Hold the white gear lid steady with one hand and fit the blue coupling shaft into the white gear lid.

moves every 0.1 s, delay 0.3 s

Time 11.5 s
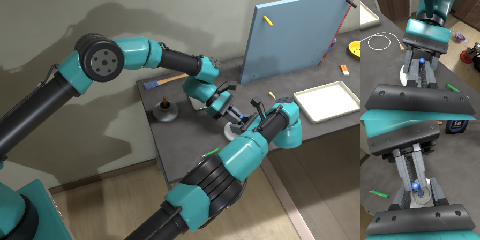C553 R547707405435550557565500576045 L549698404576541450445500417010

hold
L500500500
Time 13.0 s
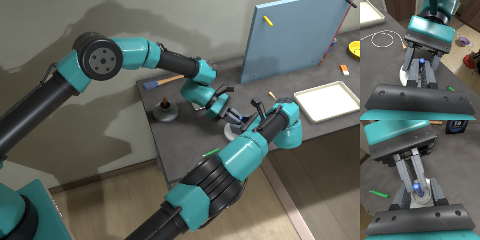C553 R547707405435550557565500576045 L549700404580540454450501413010

L499499499
hold
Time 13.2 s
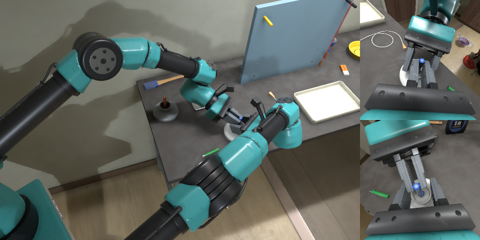C553 R547707405435550557565500576045 L549700404580540454450500413010

L500499500
hold
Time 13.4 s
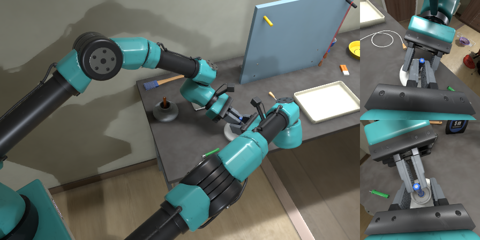C553 R547707405435550557565500576045 L549700404579540455450501413010

hold
L500502500
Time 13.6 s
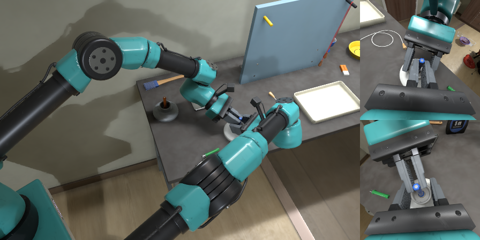C553 R547707405435550557565500576045 L548700404579541455450501413010

L500504500
hold
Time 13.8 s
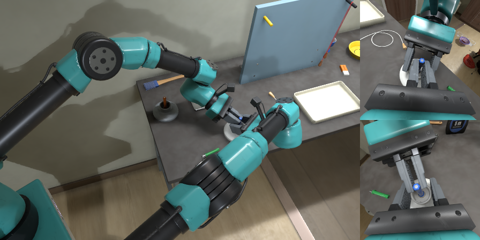C553 R547707405435550557565500576045 L549700404579541455450501413010

L499505499
hold
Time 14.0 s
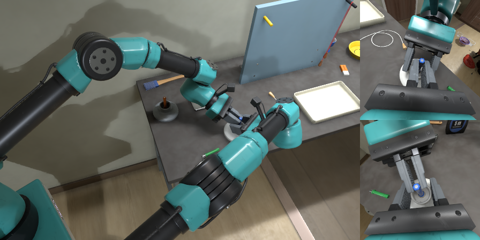C553 R547707405435550557565500576045 L549700404579540454450500413010

hold
L500500500500500500500
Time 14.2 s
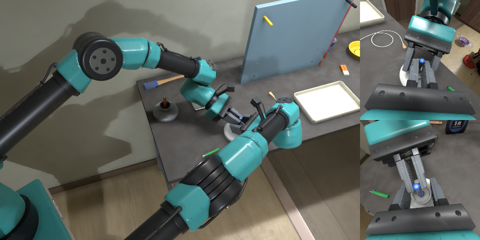C553 R547707405435550557565500576045 L549700404579540454450501413010

hold
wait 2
R500500500500500500523 L500500500500500500512
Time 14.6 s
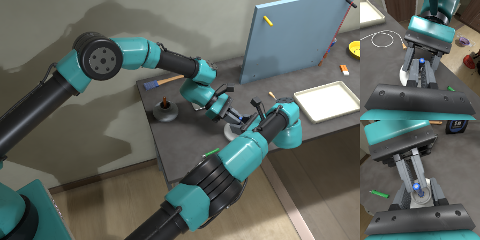C553 R547707405435550557565500576045 L549700404580540455450501413010

hold
hold
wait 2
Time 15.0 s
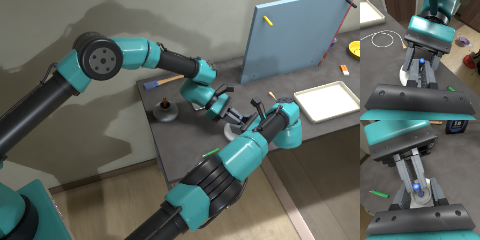C553 R547707405435550557565500576045 L549700404580540455450501413015

hold
hold
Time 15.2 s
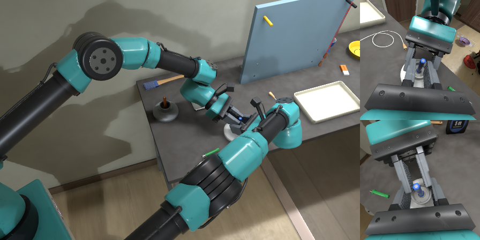C553 R547707405435550557565500576045 L549700404580540455450501413021

hold
R502498499 L498499501
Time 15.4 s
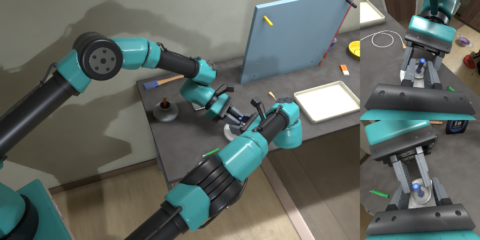C553 R547707405435550557565500576066 L549700404580540455450501413022

R506494495 L493497503500500501500
R511487491 L488490507
